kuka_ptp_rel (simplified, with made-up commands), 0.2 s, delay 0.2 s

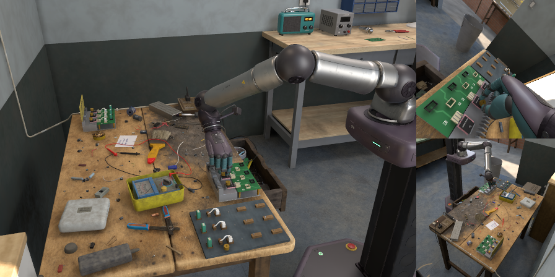R joints -1 75 -48 69 -105 -92 26, 555 -120 60, 0 0 -100, -11 99 0, 0, tips 8 38 124, 23 56 126, 7 45 70, -10 41 62, -22 41 55. Torso joints 692. Base. Camera 860 867 714, -22 -86 -46, -97 25 -1

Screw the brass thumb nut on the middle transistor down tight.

GRIP(0.2)
SET_index({index_x -1.6, index_y 0.5, index_z -0.1})
